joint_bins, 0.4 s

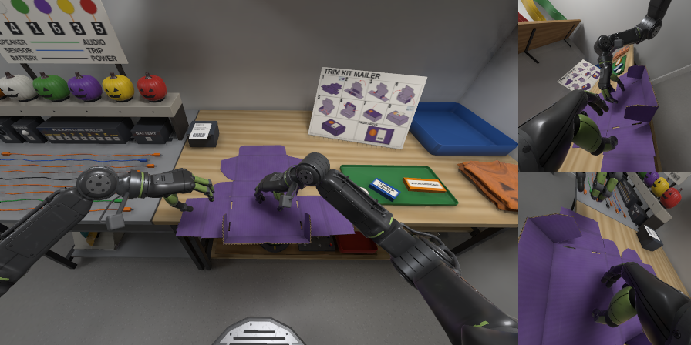R joints 42 24 -48 100 52 -75 -6, 475 -34 40, -2 -3 -100, 53 84 -4, 52, tips 15 15 124, 23 83 126, 6 80 126, -10 40 66, -22 39 60. L joints 22 58 -24 117 97 -54 -37, 419 167 127, 14 -35 -93, -37 85 -38, 50, tips 15 -14 124, 24 -79 126, 6 -79 125, -10 -40 66, -21 -39 59. Torso joints 403. Base. Head 0 46. Camera 103 2 573, 69 0 -72, 1 -100 0

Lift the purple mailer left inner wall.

102 119 122 171 52 99 233 131 128 128 128 128 128 128 128 128 128 128 128 128 128 128 128 30 116 205 92 207 143 12 132 128 128 128 128 128 128 128 128 128 128 128 128 128 128 128 128 128 128 128 128 128
